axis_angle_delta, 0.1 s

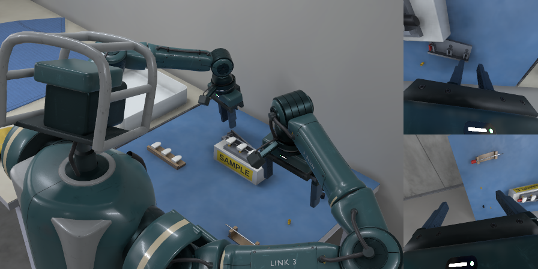R 368 -218 208, 18 0 -98, 0 100 0, 110. L 617 184 57, 18 -3 -98, 18 98 0, 30. Base. Camera -324 -643 903, 57 57 -58, 71 -70 2

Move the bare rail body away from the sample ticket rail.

right position: 0.0 0.0 0.0
left position: -0.6 -2.1 0.0; rotation: 0.02 0.04 -1.00 1.8
base: 0.0 0.0 0.0
